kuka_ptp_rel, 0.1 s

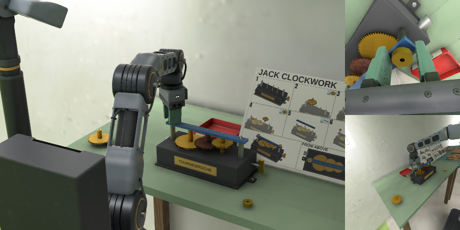R joints -15 27 78 0 75 -125, 552 129 149, 0 0 -100, 65 76 0, 38. Torso joints 378. Base. Camera -885 -709 893, 79 46 -41, 49 -87 -3

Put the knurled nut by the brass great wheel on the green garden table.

PTP_REL {A1 -0.02, A2 -0.01, A3 0.02, A4 -0.05, A5 -0.03, A6 11.12}
GRIP(38.5)
